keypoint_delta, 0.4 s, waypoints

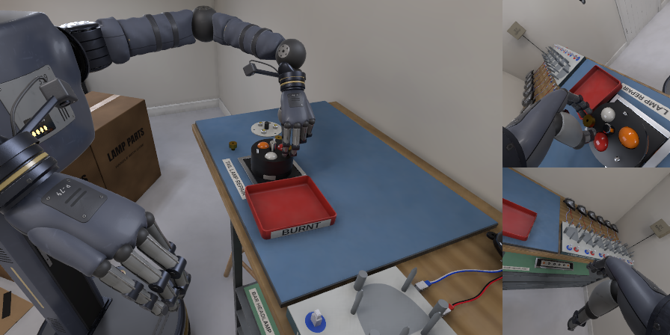R -132 289 195, 0 100 0, 98 0 -18, 96, tips 15 -12 123, 21 106 124, 4 106 125, -13 107 122, -28 104 102. L 93 391 622, 0 100 1, -11 -1 99, 27, tips 14 -26 124, 24 -68 126, 6 -68 125, -10 -41 65, -22 -39 59. Base. Camera 497, 1 59 81, 100 -1 0

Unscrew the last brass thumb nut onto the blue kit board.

R500500500 L501501500539500490460499507t500500500i500501500m500500500r500500500l500500500 B500500500
